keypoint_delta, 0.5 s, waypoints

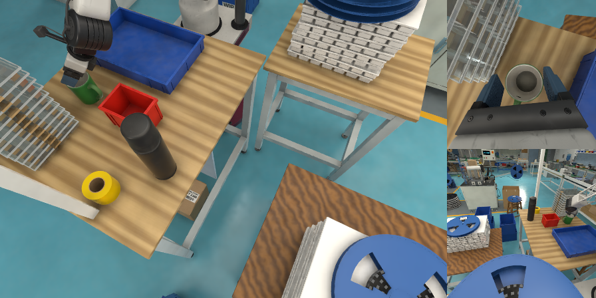R -504 587 565, -68 73 -5, -7 0 100, 74. Camera 1555, -3 90 44, 100 3 0

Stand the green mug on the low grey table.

R503504500500499480498499521
